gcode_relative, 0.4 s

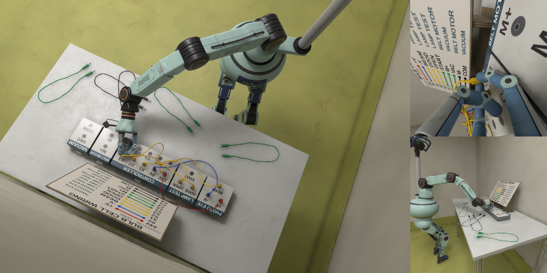R 520 -556 82, 96 0 -30, -26 49 -83, 17, tips 0 27 99, 12 -3 142, -6 6 142. Base. Camera 871 -331 1531, -31 8 -95, -9 99 11

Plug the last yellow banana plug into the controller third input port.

G91 G1 X-0.6 Y0.1 Z-1.8 A0.0 B0.0 C0.0 S1.8
M100 (thumb) 0.0 0.1 0.9
